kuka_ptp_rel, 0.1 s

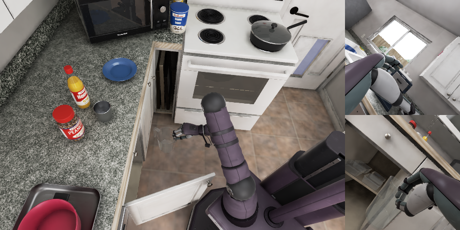R joints 108 31 -15 137 -74 -93 -3, 11 -623 531, 42 -43 -80, 60 -53 60, 0, tips 15 34 139, 23 49 140, 6 49 141, -9 36 58, -23 36 52. L joints -92 -31 -53 119 -2 -11 42, 535 54 1124, 22 -97 10, -92 -24 -30, 114, tips 15 24 137, 21 -109 141, 4 -109 141, -13 -110 136, -28 -111 118. Torso joints 330. Camera 484 -218 1632, -42 -41 -81, -76 65 6

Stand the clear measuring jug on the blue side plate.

R: PTP_REL {A1 -0.03, A2 -3.21, A3 -0.80, A4 0.24, A5 0.39, A6 1.09, A7 3.13}
